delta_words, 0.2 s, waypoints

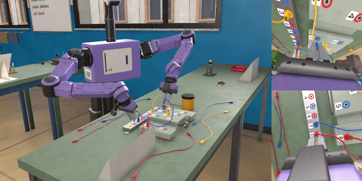R -33 535 1284, 28 86 42, 83 0 -56, 12. L 149 495 1367, -28 87 -41, 83 1 -56, 12. Base. Camera 605, -1 29 96, 100 3 0

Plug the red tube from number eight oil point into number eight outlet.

R down 6 close 12 L down 6 tipaway 0 close 12 B500500500
